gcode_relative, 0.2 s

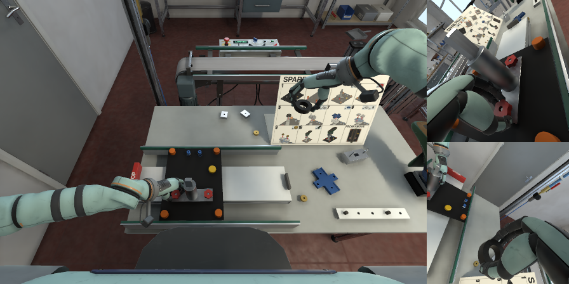R 459 -250 341, 0 0 -100, 50 87 0, 38, tips 13 13 104, 18 63 105, 3 64 105. L 291 128 90, 1 -5 -100, -66 75 -5, 24, tips 12 -21 104, 20 -57 105, 5 -58 106. Base. Head 0 54. Camera 76 1 718, 57 0 -82, 0 -100 0

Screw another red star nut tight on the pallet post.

T1 G91 G1 X0.3 Y-0.4 Z0.0 A0.0 B0.0 C0.0 S23.5
T2 G91 G1 X0.7 Y-0.1 Z-0.1 A-0.3 B-0.2 C-2.8 S22.9
T2 M100 (thumb) 0.2 10.4 2.0
T2 M100 (index) 0.9 -6.0 1.5
T2 M100 (middle) 0.0 -5.9 1.8
